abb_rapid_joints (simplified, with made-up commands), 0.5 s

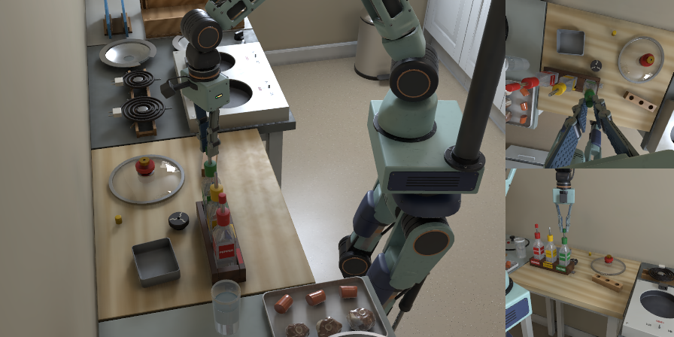R joints 12 25 35 100 -15 60 -12, 491 129 1099, -1 1 -100, 65 -76 -1, 15. Torso joints 437. Base. Camera 378 1264 1972, 1 -77 -64, -100 -1 0
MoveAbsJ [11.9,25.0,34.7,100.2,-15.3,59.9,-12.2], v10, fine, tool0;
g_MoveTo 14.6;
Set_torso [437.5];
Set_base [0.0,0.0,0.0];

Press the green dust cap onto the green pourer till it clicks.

MoveAbsJ [11.9,24.8,34.7,100.3,-15.3,59.8,-12.1], v10, fine, tool0;
g_MoveTo 40.7;
Set_base [-0.1,0.0,0.0];
